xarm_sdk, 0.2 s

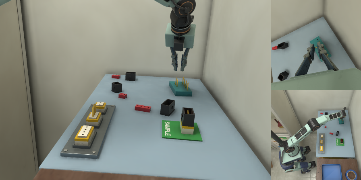R 760 236 107, 33 49 -81, 83 -55 0, 14. Base. Camera 306 -566 301, 31 90 -32, 95 -31 4
arm.set_servo_cartesian([760.4, 236.4, 107.0, 180.0, -36.4, 56.5])
arm.set_gripper_position(86)
base.move(0.0, 0.0, 0.0)

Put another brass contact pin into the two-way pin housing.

arm.set_servo_cartesian([789.9, 253.0, 96.0, 179.6, -37.9, 55.1])
base.move(-0.1, -0.1, 0.0)
